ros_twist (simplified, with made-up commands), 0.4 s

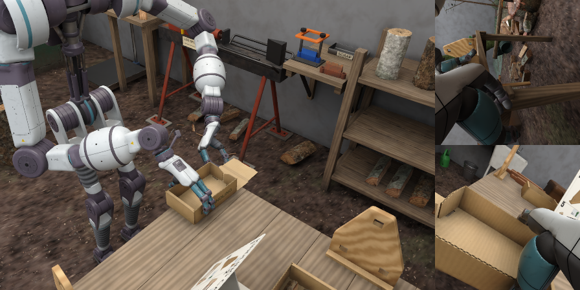R 567 -26 822, 13 0 -99, 99 -6 13, 119, tips 21 -39 134, 30 156 135, 5 152 138. L 493 235 766, 79 -4 -61, 5 100 0, 34, tips 21 -31 153, 30 -85 154, 6 -85 155. Base. Camera 1210 -672 1772, -50 61 -62, 77 64 1

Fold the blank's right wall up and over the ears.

right_twist: {linear: {x: 0.000, y: 0.000, z: 0.000}, angular: {x: 0.00, y: 0.00, z: 0.00}}
right_gripper: {position: 0.119}
right_thumb: {thumb_x: 0.000, thumb_y: 0.000, thumb_z: 0.000}
right_index: {index_x: 0.000, index_y: 0.000, index_z: 0.000}
right_middle: {middle_x: 0.000, middle_y: 0.000, middle_z: 0.000}
left_twist: {linear: {x: 0.076, y: -0.010, z: 0.054}, angular: {x: -0.02, y: 0.02, z: 0.00}}
left_gripper: {position: 0.034}
left_thumb: {thumb_x: 0.000, thumb_y: 0.000, thumb_z: 0.000}
left_index: {index_x: 0.000, index_y: 0.000, index_z: 0.000}
left_middle: {middle_x: 0.000, middle_y: 0.000, middle_z: 0.000}
cmd_vel: {linear: {x: 0.000, y: 0.000}, angular: {z: 0.000}}
